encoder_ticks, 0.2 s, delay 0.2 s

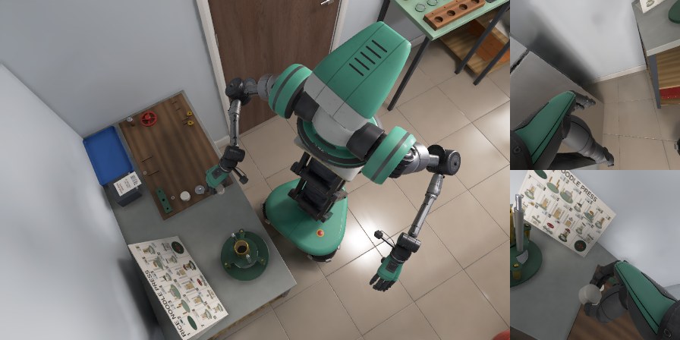R joints 3 53 -19 132 21 -86 59, 400 -264 234, -1 -1 -100, 95 -32 0, 33, tips 15 22 124, 23 70 125, 6 70 125, -10 43 56, -22 42 51. L joints -57 25 36 126 43 -46 0, 226 441 121, -1 -1 -100, -98 -18 2, 96, tips 15 12 123, 21 -101 126, 4 -106 126, -13 -107 122, -28 -104 102. Torso joints 440. Base. Camera 629 234 1609, -26 -29 -92, -66 75 -5
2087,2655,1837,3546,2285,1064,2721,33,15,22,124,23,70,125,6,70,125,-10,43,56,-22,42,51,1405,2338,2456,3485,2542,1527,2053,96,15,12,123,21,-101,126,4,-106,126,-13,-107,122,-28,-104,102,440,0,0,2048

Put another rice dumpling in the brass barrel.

2314,2531,1724,3492,2337,991,2583,18,16,29,123,22,65,124,6,68,124,-11,43,57,-22,42,51,1405,2338,2457,3484,2543,1527,2052,96,15,12,123,21,-105,125,4,-106,126,-13,-107,122,-28,-104,102,440,0,0,2048
